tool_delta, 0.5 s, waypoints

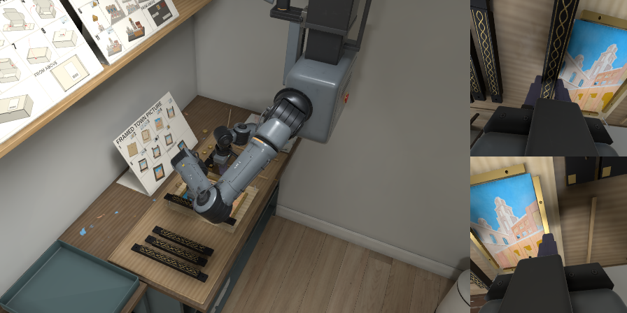R -29 1288 1300, 0 100 1, 42 0 91, 0. L -123 1288 1101, 0 100 0, 43 0 90, 29. Base. Camera 1370, 1 68 74, 100 -2 0

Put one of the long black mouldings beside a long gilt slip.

R500500500 L500499508500500500472 B500500500
